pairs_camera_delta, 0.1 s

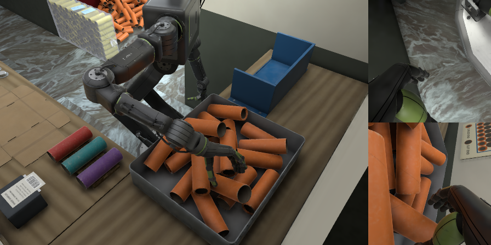R 130 165 886, 33 91 24, 81 -41 43, 75, tips 15 2 124, 21 92 125, 4 92 126, -13 92 121, -27 94 107. L 75 -130 1996, -61 29 74, -74 -54 -40, 96, tips 15 12 123, 21 -106 124, 4 -106 125, -13 -107 122, -28 -104 102. Base. Camera 1685, -1 -70 -71

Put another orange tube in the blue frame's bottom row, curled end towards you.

R: position x=+4 y=+30 z=+17 rotation rx=+1.1 ry=-0.1 rz=-2.0 grip=-17 thumb thumb_x=+0 thumb_y=+11 thumb_z=+0 index index_x=+0 index_y=-11 index_z=+0 middle middle_x=+0 middle_y=-11 middle_z=+0 ring ring_x=+0 ring_y=-11 ring_z=+0 little little_x=+0 little_y=-11 little_z=+1 | L: position x=+0 y=+0 z=+0 rotation rx=+0.0 ry=+0.0 rz=+0.1 thumb thumb_x=+0 thumb_y=+0 thumb_z=+0 | base forward=+0 left=+0 turn_left=+0.0
